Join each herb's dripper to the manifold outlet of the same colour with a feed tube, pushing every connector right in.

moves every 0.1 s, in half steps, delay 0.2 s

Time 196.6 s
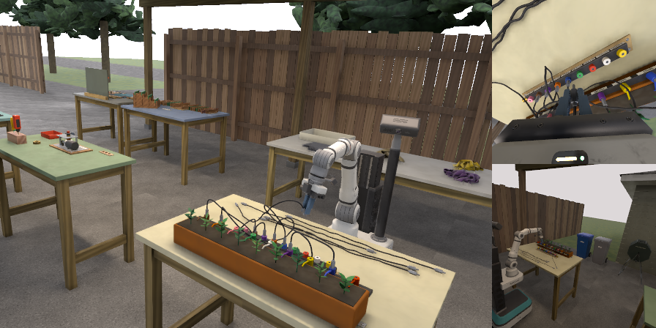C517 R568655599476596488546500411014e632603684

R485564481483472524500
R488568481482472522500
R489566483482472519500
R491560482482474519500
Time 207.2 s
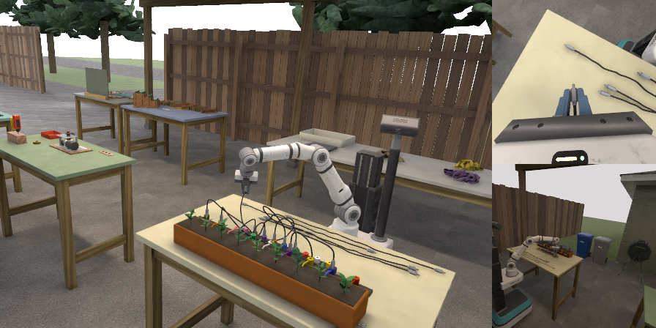C517 R509668685503593535600500492014e596616695

R519454391468520505500
R517458390467520506500
R519460388468518508500
R520460387469518509500
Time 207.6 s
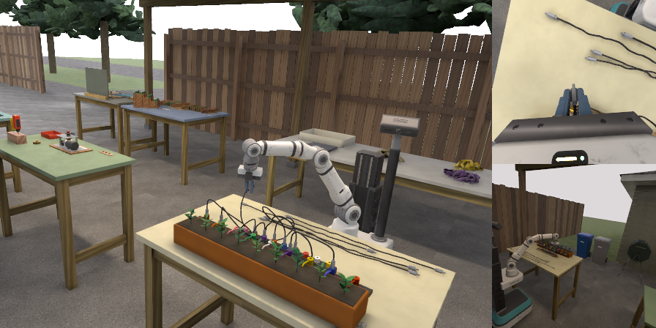C517 R513659663503599514598500478014e596617691

R518468384469520509500
R517474382467520510500
R517482382467520513500
R518488381468520515500
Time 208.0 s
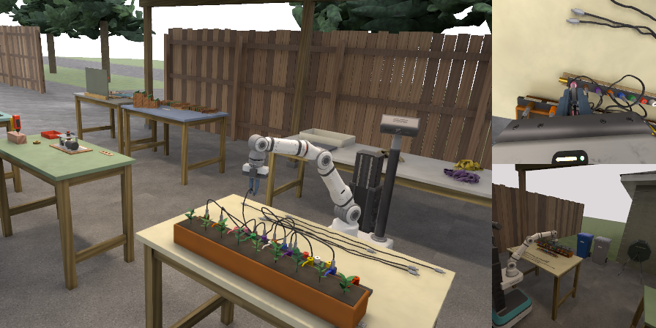C517 R516652640498600493594500465014e598617687

R517496382468520515500
R514506382470518516500
R510518387471518518500
R507528395471520518500
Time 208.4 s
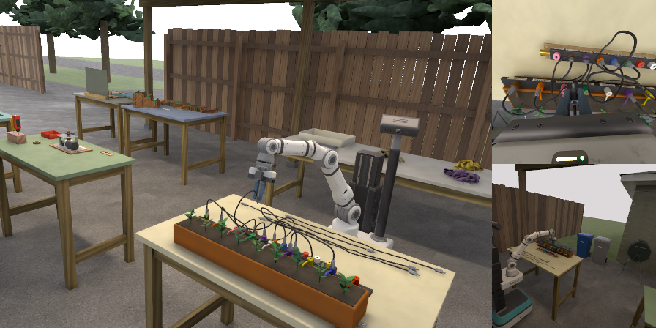C517 R520650617486595473588500452014e603615683

R497544416472520517500
R487558439475516517500
R481564459480514516500
R480560475484512515500
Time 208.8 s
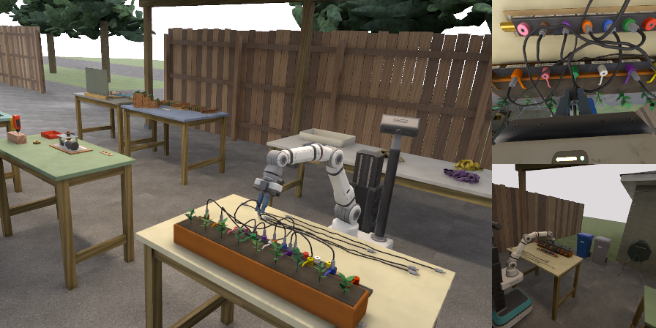C517 R521657597471587459581499441014e609613680

R482550484489510511500
R487538490492506509500
R491522495
hold
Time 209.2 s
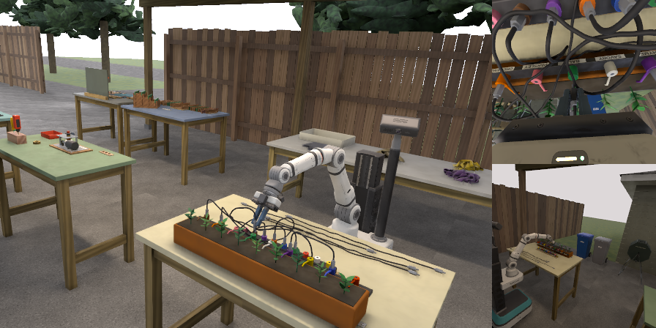C517 R517668592460579453576500435014e611612680

hold
hold
R503504500
R503508500
R502510499
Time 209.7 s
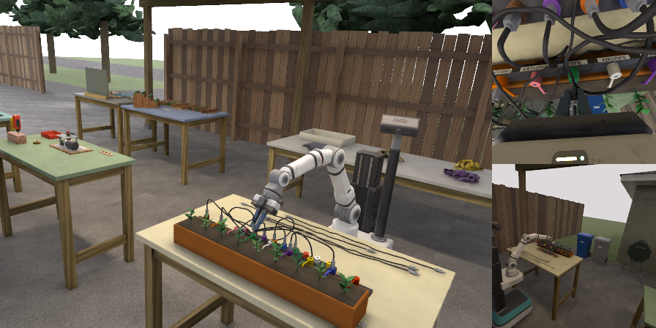C517 R516670591459578453575500434014e611612679

R500510500
R500514500
R500516500
R500520500
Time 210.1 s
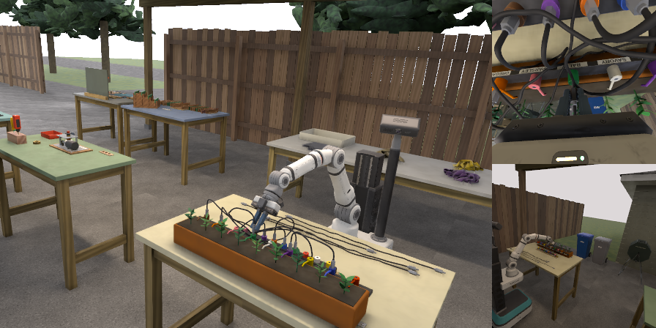C517 R517672591459578453575500434014e611612679

R500524500
hold
hold
hold
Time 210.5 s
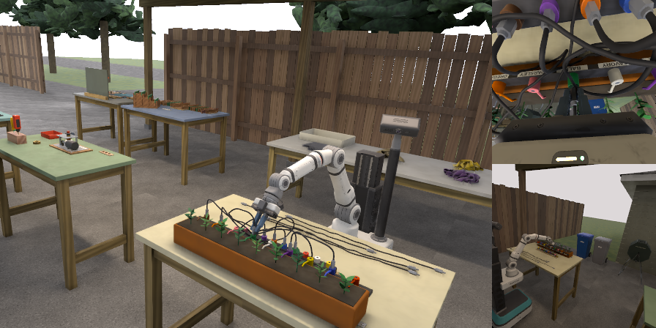C517 R517674591458577452575500434014e611612679

hold
R499522498503500495500
R497528500505500493500
hold
hold
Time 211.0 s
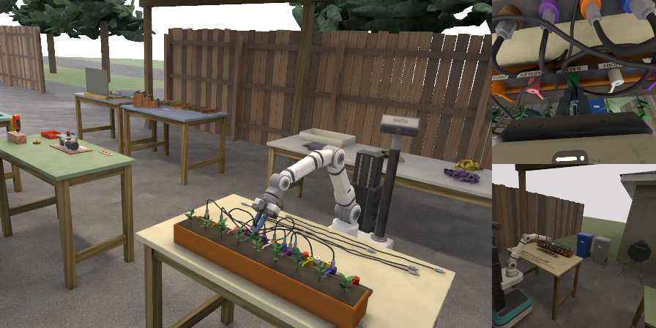C517 R517674591458577452575500434014e611612679

R499518498
R500510500503500498500
R500506500502500499500
R500504500
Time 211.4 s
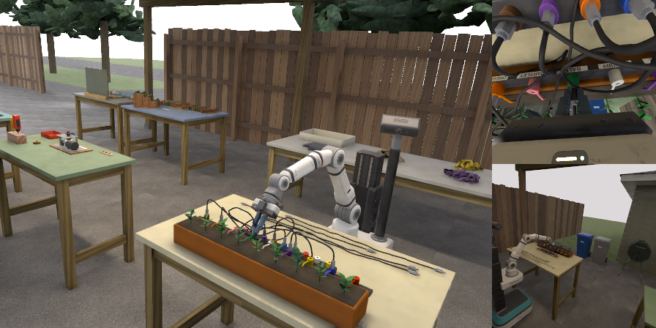C517 R517674591459577452575499434014e610613679

R500502500
hold
hold
R500508500
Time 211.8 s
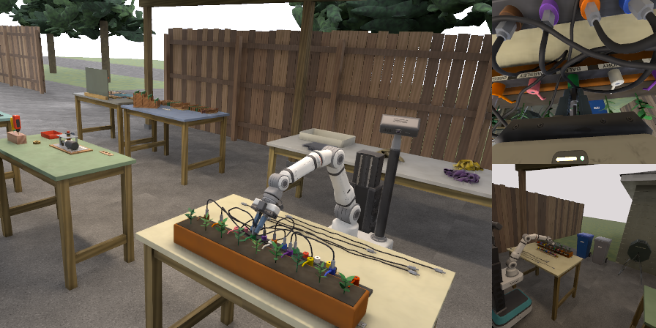C517 R517674591459578452575499434014e610613679

R500516500503500500500
R499524498503500498500
R498534497505500496500
hold
hold
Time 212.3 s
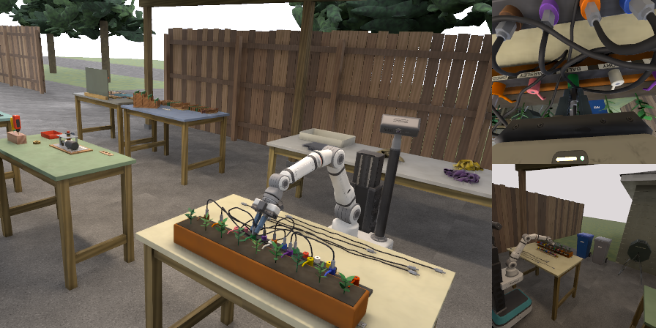C517 R517674591459577452575500434014e610613679

R498540497506500495500
R498544497
R498544497508500494500
hold
hold
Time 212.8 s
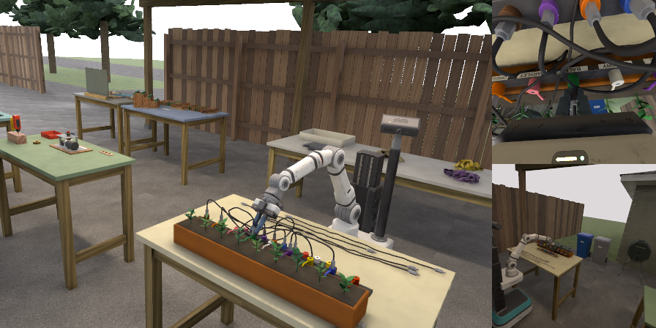C517 R517674591458577452575500434014e610613679

R499522498505500496500
R500504500502500499510
R500500500500500500505
hold
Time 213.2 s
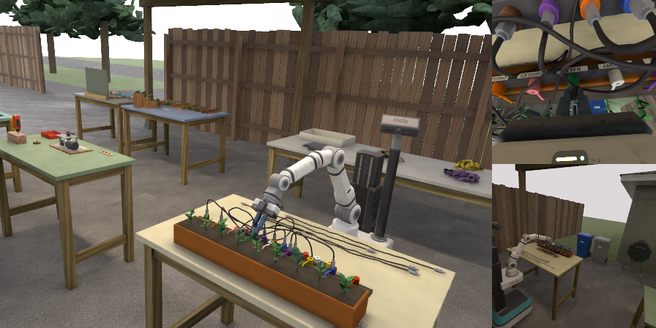C517 R517674591458578452575500434014e610613679

hold
hold
R498496501
R498492501502500499481
